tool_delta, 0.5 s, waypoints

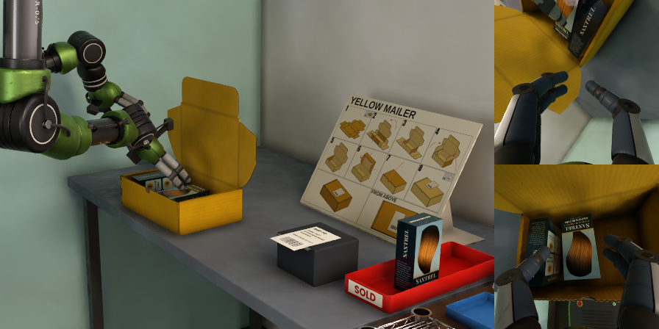R -177 501 1730, 46 74 50, 60 15 -78, 79, tips 0 -49 145, 12 47 147, -12 48 147. L -272 418 1863, 70 71 3, -64 61 47, 26, tips 0 22 145, 12 -21 147, -12 -21 147. Base. Camera 1398, 0 27 96, 100 0 0

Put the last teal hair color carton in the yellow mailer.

R513518490489520482490t500506500i500495500m500495500 L499500501500500500499t500499499i500500500m500500500 B500500500
